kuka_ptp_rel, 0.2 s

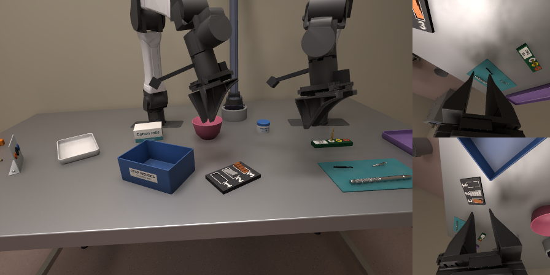R joints 41 7 96 57 84 -87, 369 -68 137, 19 30 -93, -74 -58 -34, 33. L joints 23 1 106 63 103 62, 337 182 108, 25 14 -96, -64 77 -6, 30. Camera 900 -8 332, -90 -11 -42, -10 99 -5

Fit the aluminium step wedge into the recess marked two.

END
